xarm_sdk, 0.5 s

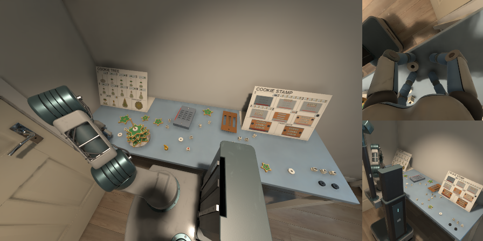R 551 -219 17, 0 0 -100, 25 -97 0, 53, tips 0 -37 157, 36 0 157, 0 35 157, -36 0 157. Base. Head -78 50. Camera -44 88 703, 14 -63 -77, -98 -21 0
arm.set_servo_cartesian([551.2, -218.7, 17.5, -180.0, 0.0, 14.4])
arm.set_gripper_position(282)
arm.move_thumb(0.0, -36.7, 157.3)
arm.move_index(36.1, 0.0, 157.3)
arm.move_middle(0.0, 35.5, 157.1)
arm.move_ring(-35.5, 0.0, 157.2)
base.move(0.0, 0.0, 0.0)
head.move(-77.9, 50.0)

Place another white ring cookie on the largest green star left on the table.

arm.set_servo_cartesian([550.3, -219.1, 15.0, -180.0, 0.2, 14.3])
arm.set_gripper_position(140)
arm.move_thumb(0.0, -28.6, 155.5)
arm.move_index(26.4, 0.0, 154.9)
arm.move_middle(0.0, 26.7, 154.8)
arm.move_ring(-26.6, 0.0, 154.9)
base.move(0.1, 0.0, 0.0)
